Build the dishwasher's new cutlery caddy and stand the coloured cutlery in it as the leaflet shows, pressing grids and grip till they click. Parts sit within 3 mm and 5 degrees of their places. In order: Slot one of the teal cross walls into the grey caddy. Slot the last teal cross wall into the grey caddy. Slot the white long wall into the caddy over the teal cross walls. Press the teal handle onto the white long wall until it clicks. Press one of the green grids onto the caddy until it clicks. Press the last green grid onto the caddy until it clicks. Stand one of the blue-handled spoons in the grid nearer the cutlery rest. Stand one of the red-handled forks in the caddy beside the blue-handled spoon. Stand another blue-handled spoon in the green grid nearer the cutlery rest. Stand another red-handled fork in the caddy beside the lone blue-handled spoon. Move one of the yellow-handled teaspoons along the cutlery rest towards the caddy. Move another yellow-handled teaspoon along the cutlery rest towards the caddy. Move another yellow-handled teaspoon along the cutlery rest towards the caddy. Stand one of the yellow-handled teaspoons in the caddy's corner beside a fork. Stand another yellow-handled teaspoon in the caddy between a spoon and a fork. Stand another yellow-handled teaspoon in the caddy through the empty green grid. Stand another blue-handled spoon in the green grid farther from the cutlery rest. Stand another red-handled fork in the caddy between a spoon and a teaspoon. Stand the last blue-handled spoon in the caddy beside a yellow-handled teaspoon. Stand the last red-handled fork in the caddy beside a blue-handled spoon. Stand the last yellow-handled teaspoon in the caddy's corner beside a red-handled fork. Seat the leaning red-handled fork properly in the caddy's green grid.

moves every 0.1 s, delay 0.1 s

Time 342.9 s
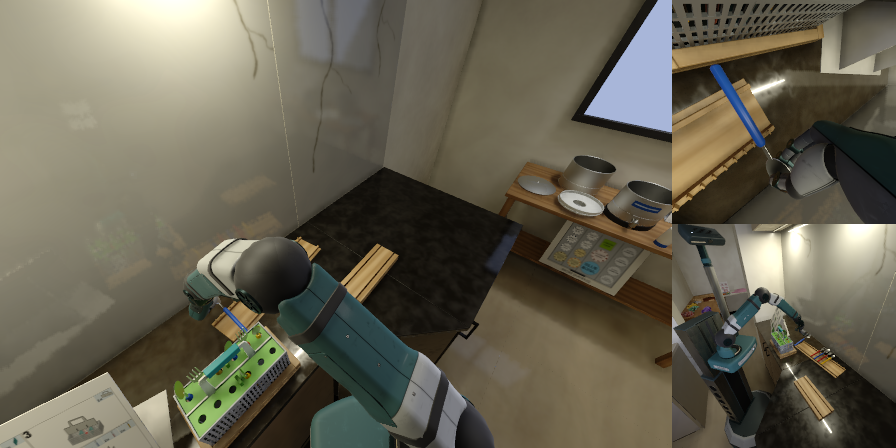C543 R406680352490565575441557443001t516539624i524554626m507554625e481568297

R502489473500499503500
R497479477498499500500
R495470478495502498500
R497463478492507497500i498493498m500497499
R500460478490510497500
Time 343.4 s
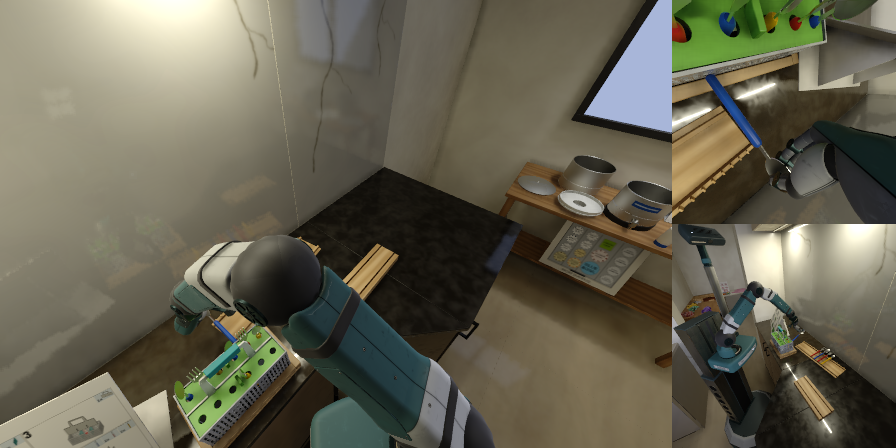C544 R405667339492570571439553441001t516539624i524555626m506554625e485558289

R503461477490511497500
R505463475490512496500
R508466474490512496500
R511470471491512495500t500508498i499492497
R511472472492512496500
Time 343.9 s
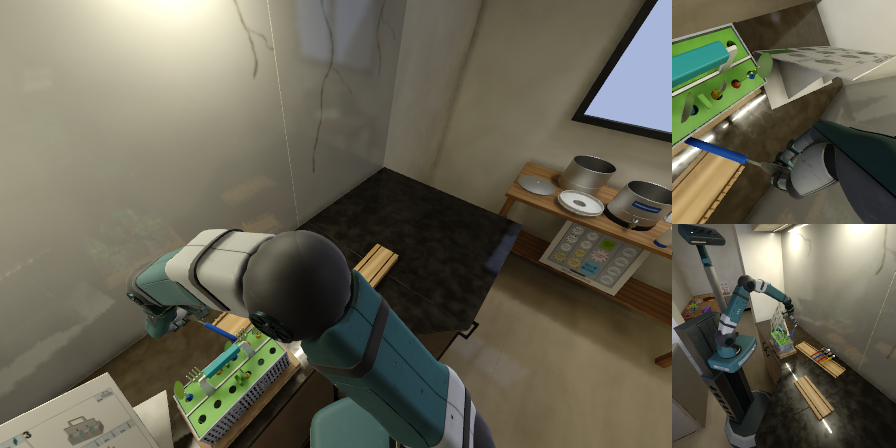C543 R410647322513582556429547448000t515540624i524554626m507553625e493549282

R501469491496509502500
R490467511501505507500
R487473521504503512500t502506498i498494498m499499500
R491479523506503515500t502505499i498495498
R505482519506504515500t502505498
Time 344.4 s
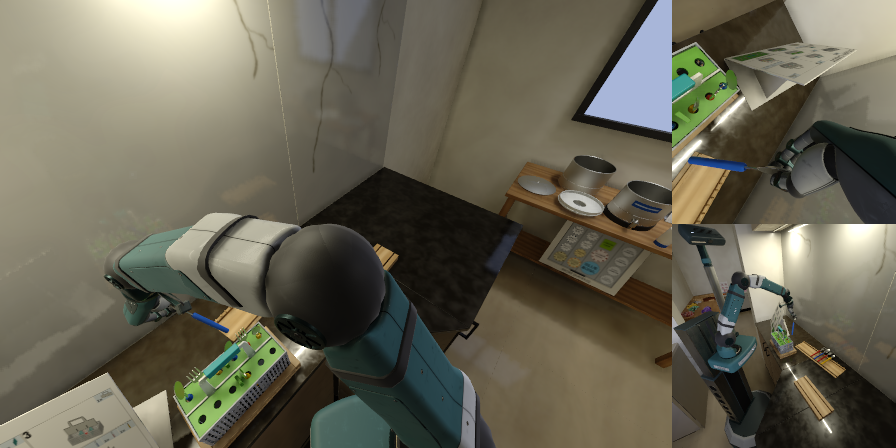C543 R406633328505581558418536456000t515540624i524554626m506554625e500545280

R520482513506505514500m500499499
R535482504504505510500t502506498
R546482497501504505500t502507498i499494498m500499499
R548482495500504502500t502508497i499493497m500498499
R548481496500505501500
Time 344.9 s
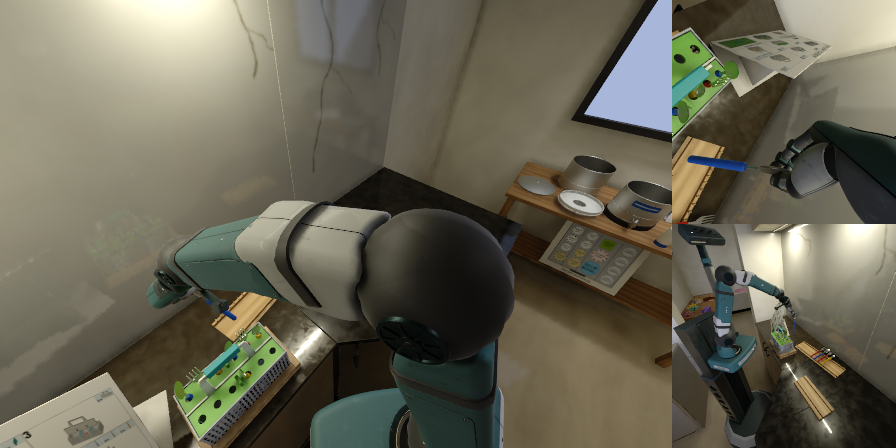C543 R424623329497578563409524466000t515540624i524553626m506554625e521535272

R548486493500506503500i498493497m500497499
R548494489499506504500
R545505484498506503500
R541515480497506503500
R533519481496505502500
